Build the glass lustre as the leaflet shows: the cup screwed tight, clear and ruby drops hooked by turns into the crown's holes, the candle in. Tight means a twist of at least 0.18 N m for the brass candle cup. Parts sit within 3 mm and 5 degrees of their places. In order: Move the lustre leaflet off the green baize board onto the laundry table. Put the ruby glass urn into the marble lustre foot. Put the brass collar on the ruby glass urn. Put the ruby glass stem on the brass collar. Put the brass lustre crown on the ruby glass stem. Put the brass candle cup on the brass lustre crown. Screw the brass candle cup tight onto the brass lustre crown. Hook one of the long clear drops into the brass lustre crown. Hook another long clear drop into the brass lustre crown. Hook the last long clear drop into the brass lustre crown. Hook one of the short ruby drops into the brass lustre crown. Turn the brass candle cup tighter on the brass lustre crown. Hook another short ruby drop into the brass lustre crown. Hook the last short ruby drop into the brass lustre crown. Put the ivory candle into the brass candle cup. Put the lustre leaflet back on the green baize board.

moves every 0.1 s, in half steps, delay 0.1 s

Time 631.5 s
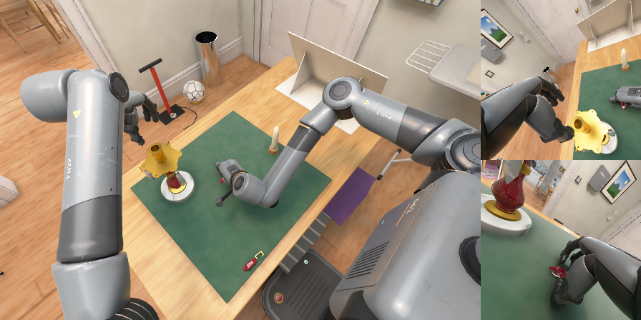C557 R478685349487598518458478588019t517521607i526569609m506544575r487540566e563606366 L437605342500600500486500401057t517490623i527417625m506417624r487460567e458585239

R501470498498498499500e501476506
R507452493495488489500t500502501
R514440488491476479500t500504500
R522434479486458468500
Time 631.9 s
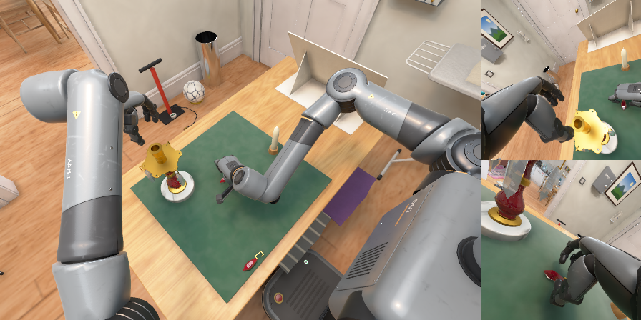C557 R479677348491599515451483586019t517521608i526569609m506544575r487540566e564601368 L436605342500600500486500401057t517490623i527417625m506417624r487460567e458585239

R526436470481444457500
R526444464480436456500e531434515
R523450460479430460500e524442507
R521456456482426467500e521456505
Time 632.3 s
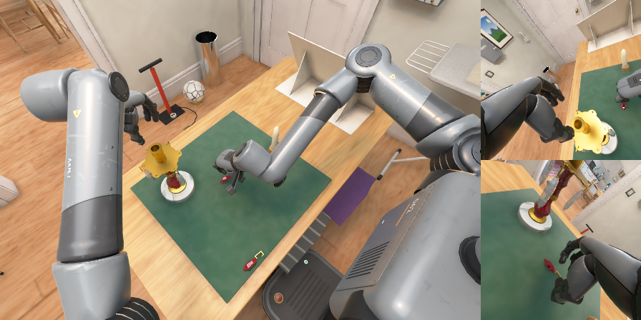C557 R486665341516599504419511558016t517523608i526569609m506544575r487540566e571588372 L437605342500600500486500401057t517490623i527417625m506417624r487460567e458585239

R520462455481424472500e513472502
R516470453481424479500e509482501
R515478452482422484500e503492500
R510484451481420489500e500502500
